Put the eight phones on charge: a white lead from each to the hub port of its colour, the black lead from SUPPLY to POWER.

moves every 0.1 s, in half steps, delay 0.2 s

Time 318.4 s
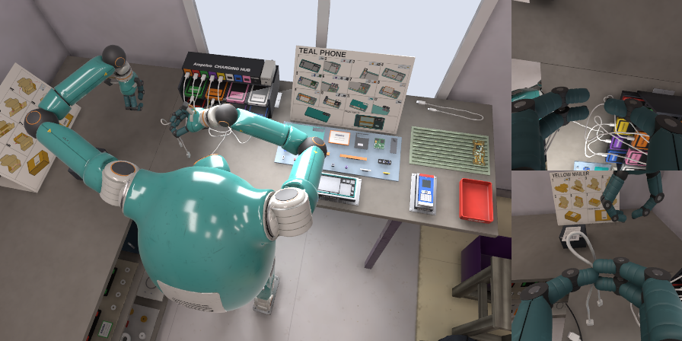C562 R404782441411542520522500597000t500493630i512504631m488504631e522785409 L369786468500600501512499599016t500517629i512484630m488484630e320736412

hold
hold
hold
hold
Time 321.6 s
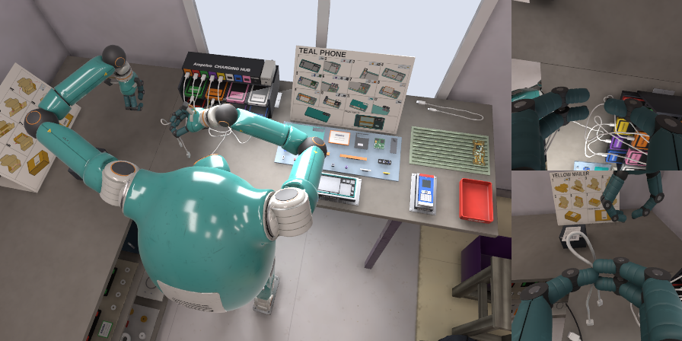C562 R404782441411542520522500597000t500493630i512504631m488504631e522785409 L369786468500600501512499599016t500517629i512484630m488484630e320736412

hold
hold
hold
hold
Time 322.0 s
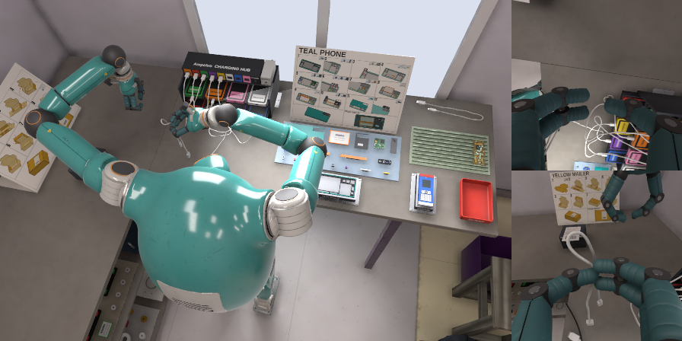C562 R404782441411542520522500597000t500493630i512504631m488504631e522785409 L369786468500600501512499599016t500517629i512484630m488484630e320736412

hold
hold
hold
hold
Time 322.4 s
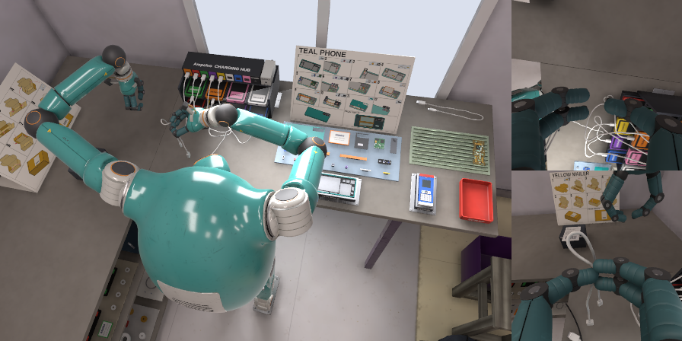C562 R404782441411542520522500597000t500493630i512504631m488504631e522785409 L369786468500600501512499599016t500517629i512484630m488484630e320736412

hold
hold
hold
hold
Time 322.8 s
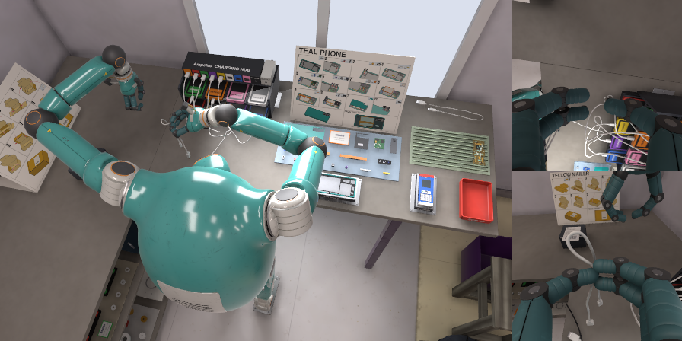C562 R404782441411542520522500597000t500493630i512504631m488504631e522785409 L369786468500600501512499599016t500517629i512484630m488484630e320736412

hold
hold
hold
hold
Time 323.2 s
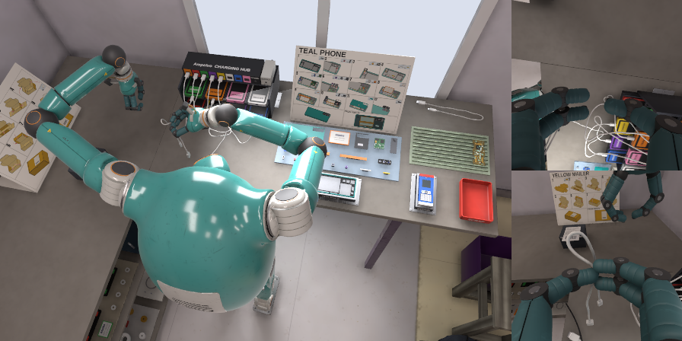C562 R404782441411542520522500597000t500493630i512504631m488504631e522785409 L369786468500600501512499599016t500517629i512484630m488484630e320736412

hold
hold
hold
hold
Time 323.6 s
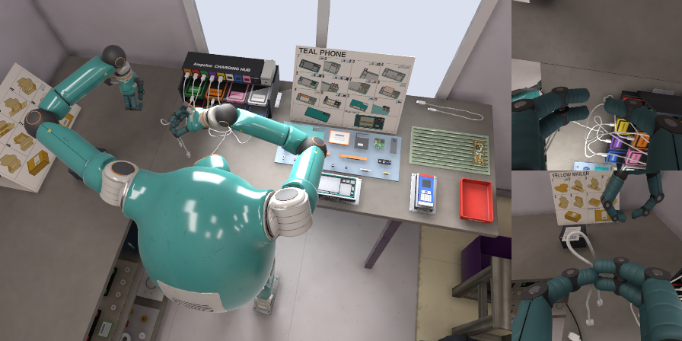C562 R404782441411542520522500597000t500493630i512504631m488504631e522785409 L369786468500600501512499599016t500517629i512484630m488484630e320736412

R515498498500498500500
R536498494 L502502497
R563496489e554504476 L510512483500498500500
R585496483e573504467 L519524465500494500500
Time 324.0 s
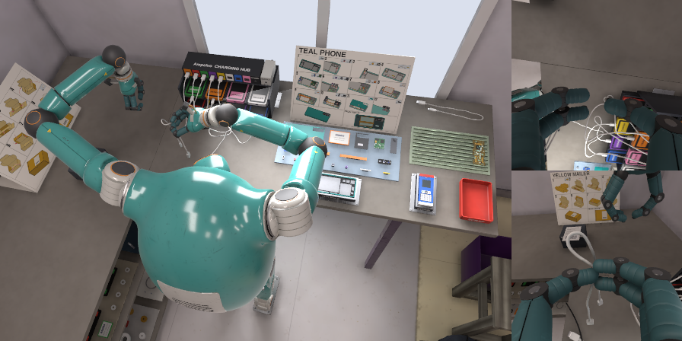C562 R405782441411542520522500598000t500493630i512504631m488504631e523785408 L369786468500600501512499599016t500517629i512484630m488484630e320736412

R598496480e588496457 L531538437500488500500
R606496479e594492449 L541554415498484499500
R608492479e591488441 L549560403500478500500
R607496478 L551564400500474500500
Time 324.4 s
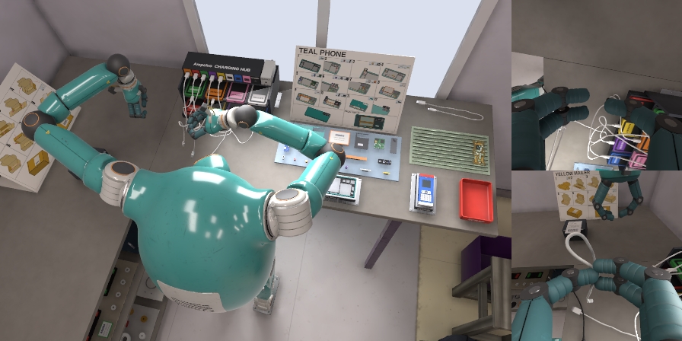C562 R422782437411542520522500598000t500493630i512504631m488504631e539785401 L373791460500600501507499600016t500517629i512484630m488484630e318736409

R606494479 L552568401498472499500
R602494482 L555572405496472500500
R587496482 L556580417493472500500
R571498487 L556588433492474502500e532580545
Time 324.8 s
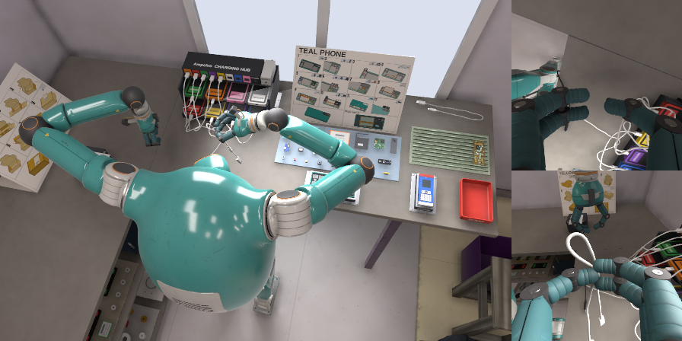C562 R446780432411542520522500598000t500493630i512504631m488504631e559782386 L383806439500600501488499599016t500517629i512484630m488484630e317739407

R552498491 L550588455497480501500
R536498494 L544580473503484499500
R518500497498500499500 L533562485504490498500
L520540493504494498500
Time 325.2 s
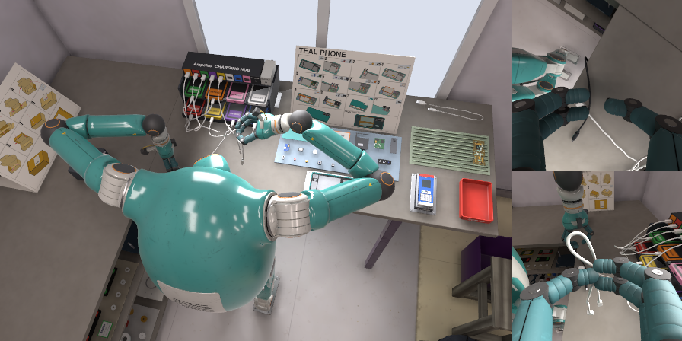C562 R462779429411542520522499598000t500493630i512504631m488504631e569779373 L395824424499600497471502596016t500517629i512484630m488484630e323755415

L510520499
L503506499502500501500
hold
hold
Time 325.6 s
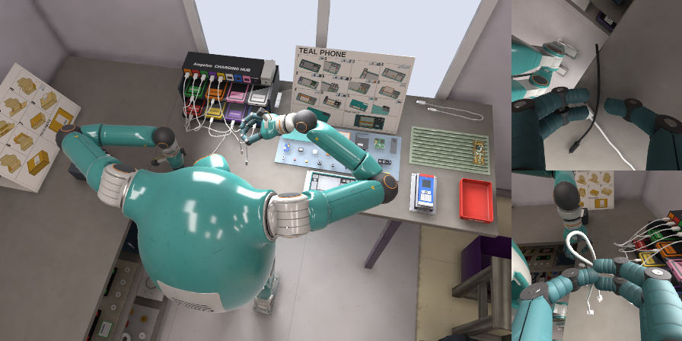C562 R465779429412542520522500598000t500493630i512504631m488504631e570778371 L400834422500600499465501594016t500517629i512484630m488484630e327765417

hold
L499502502
L498518503
L498532503
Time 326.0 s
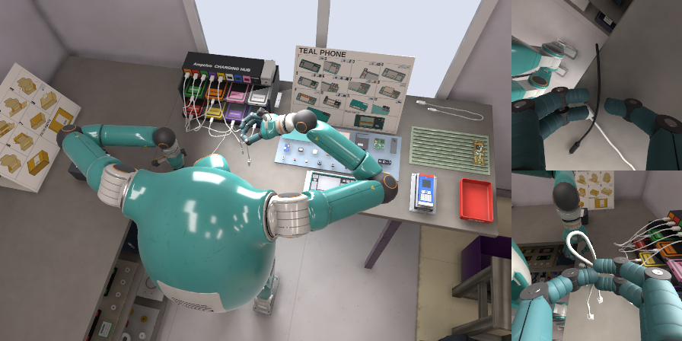C562 R465779429412542520522500598000t500493630i512504631m488504631e570778371 L400834422500600500466500594016t500517629i512484630m488484630e327766417

L499536502
L499532502
L500518500
hold
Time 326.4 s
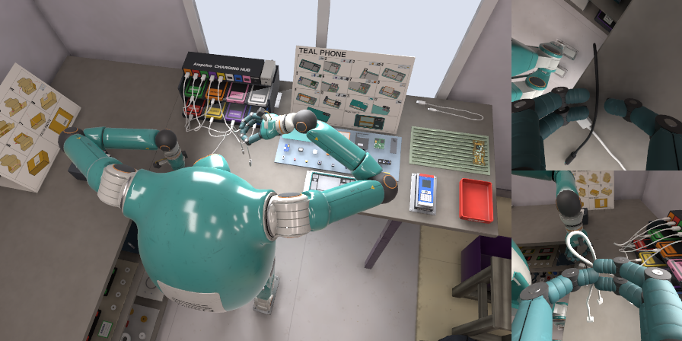C562 R465779429412542520522500598000t500493630i512504631m488504631e570778371 L400840423500600500465500594016t500517629i512484630m488484630e327769416

hold
hold
hold
Lt500495500i500505500m500504500
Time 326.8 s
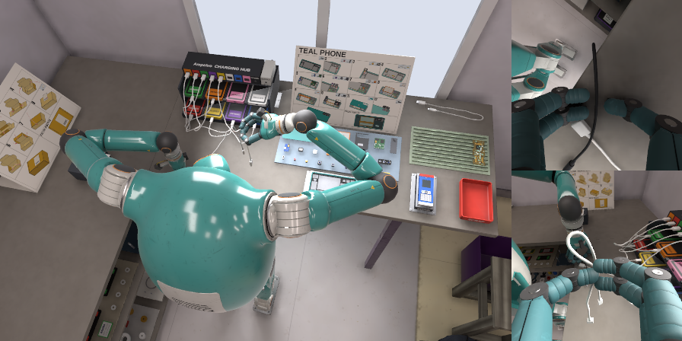C562 R465779429412542520522500598000t500493630i512504631m488504631e570778371 L400842423499600500466500594016t500517629i512484630m488484630e327770416

hold
Lm500504500
Lt500497500i500505500m500504500
L500502500t500497500i500505500m500504500
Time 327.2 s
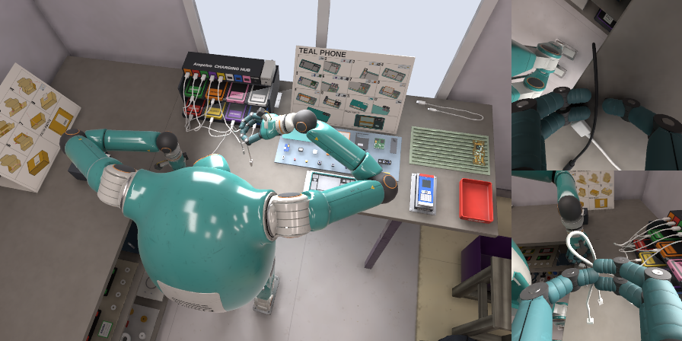C562 R465779429412542520522500598000t500493630i512504631m488504631e570778371 L400842423500600500466500594010t500514629i512487630m488486630e328770416

Lm500504500
Lt500497500i500505500m500504500
L500500500t500497500i500505500m500504500
Lt500496500m500504500
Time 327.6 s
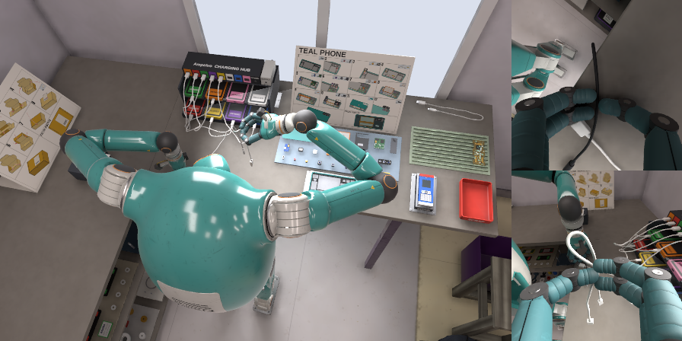C562 R465779429412542520522500598000t500493630i512504631m488504631e570778371 L400842423500600500466500594002t500510629i512492630m488490630e328770416

Lt500496500i500505500m500505500
Lt500496500i500505500m500505500
Lt500501500m500505500
Lt500499499i500502499m500501499
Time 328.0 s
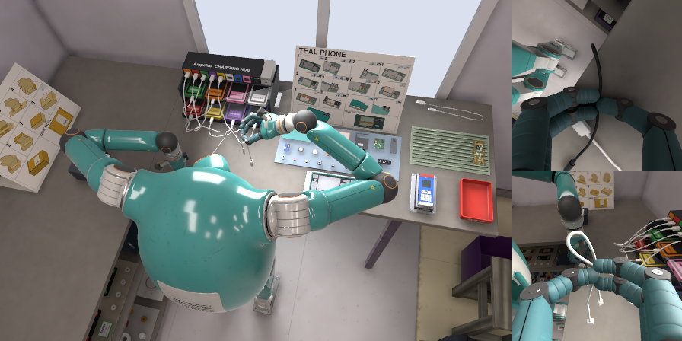C562 R465779429412542520522500598000t500493630i512504631m488504631e570778371 L400842423500600500466500594000t500508630i512495631m488494631e328770416

Lt500496498i500503498m500503498
R500500500 Lt500493496i500504497m500504497
Lt500493496i500505497m500505497
hold
